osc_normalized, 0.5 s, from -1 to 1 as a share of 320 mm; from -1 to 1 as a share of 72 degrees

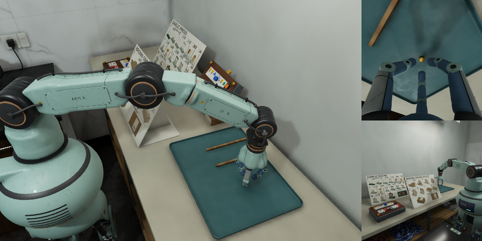R -265 -649 51, 1 0 -100, -96 -29 -1, 28, tips 0 -22 146, 19 11 146, -19 11 147. Base. Camera -743 -241 792, 73 -24 -64, -32 -95 0

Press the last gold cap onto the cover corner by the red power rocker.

[0.001, 0.000, -0.087, -0.006, 0.002, 0.000, 0.61, 0.000, 0.000, 0.000, 0.000, 0.000, 0.000, 0.000, 0.000, 0.000, 0.000, 0.000, 0.000]
